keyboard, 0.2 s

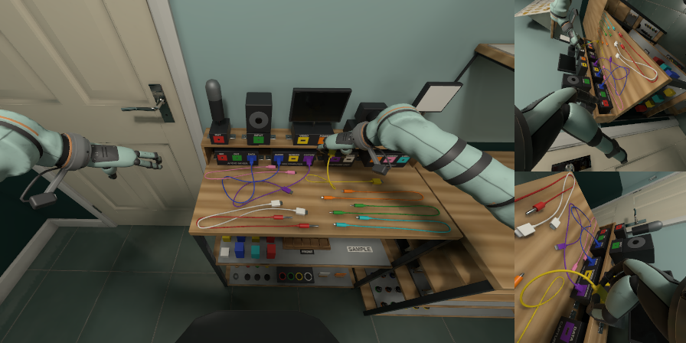R 221 393 414, 18 90 40, -93 1 37, 8, tips 15 25 91, 15 53 92, 5 38 53. L -287 338 300, -17 90 40, -93 -1 -37, 81, tips 13 10 103, 18 -89 104, 3 -90 105. Base. Head 0 41. Camera 1363, 0 75 66, 100 0 0

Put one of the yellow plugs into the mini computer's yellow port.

R> a42 f26 w19 q11 x8
